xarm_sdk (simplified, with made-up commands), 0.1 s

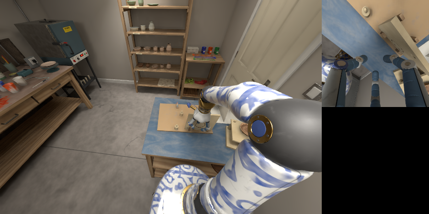R 419 -16 177, 4 -5 -100, 31 -95 6, 44, tips 0 -30 147, 26 15 147, -26 15 147. Base. Camera 20 161 720, 70 9 -71, 12 -99 0
arm.set_servo_cartesian([418.8, -15.6, 177.1, 176.6, -1.5, 18.1])
arm.set_gripper_position(263)
arm.move_thumb(0.0, -30.2, 146.9)
arm.move_index(25.8, 14.8, 146.9)
arm.move_middle(-25.9, 15.2, 147.2)
base.move(0.0, 0.0, 0.0)

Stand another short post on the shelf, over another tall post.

arm.set_servo_cartesian([421.1, 37.9, 165.4, 178.0, -0.8, 24.8])
arm.move_thumb(0.0, -29.4, 146.9)
arm.move_index(25.8, 15.4, 146.8)
arm.move_middle(-25.9, 15.3, 147.2)
base.move(-0.1, 0.1, 0.0)
